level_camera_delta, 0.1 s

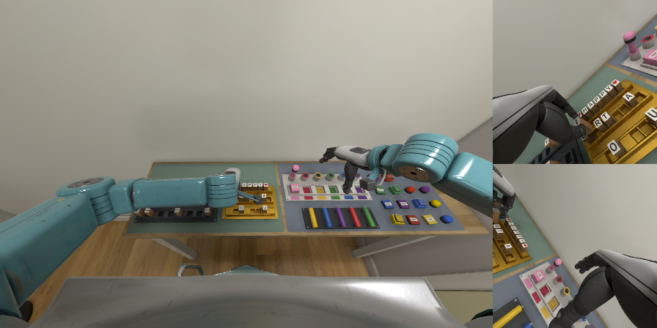R 272 423 283, 1 100 0, -29 0 96, 96, tips 15 -12 123, 21 106 124, 4 106 125. L -41 523 281, 0 100 0, 1 0 -100, 2, tips 15 -35 124, 16 -60 125, 7 -44 63. Base. Head 0 53. Camera 624, 0 80 61, 100 0 0

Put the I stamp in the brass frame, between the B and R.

R500500500 L501522500500500499498t501489496i502511496m500499499
